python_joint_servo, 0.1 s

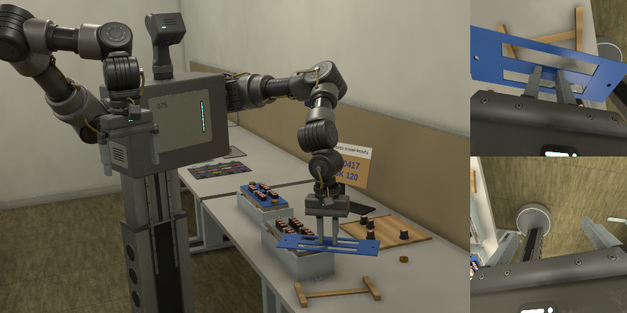R joints -29 140 48 121 -71 39 161, 421 -320 429, 0 0 -100, 0 -100 0, 110. L joints 102 10 -126 81 -58 16 -76, 589 144 147, 0 0 -100, -84 -54 0, 25. Torso joints 835. Base. Camera 1523 -853 750, -77 58 -26, 61 79 -6
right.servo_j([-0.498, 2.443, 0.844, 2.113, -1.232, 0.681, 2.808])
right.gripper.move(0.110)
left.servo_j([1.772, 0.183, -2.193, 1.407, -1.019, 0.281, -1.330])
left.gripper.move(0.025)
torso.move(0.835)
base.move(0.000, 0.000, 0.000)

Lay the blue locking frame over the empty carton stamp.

right.servo_j([-0.498, 2.443, 0.845, 2.115, -1.232, 0.681, 2.810])
left.servo_j([1.826, 0.291, -2.204, 1.707, -0.984, 0.170, -1.466])
left.gripper.move(0.016)
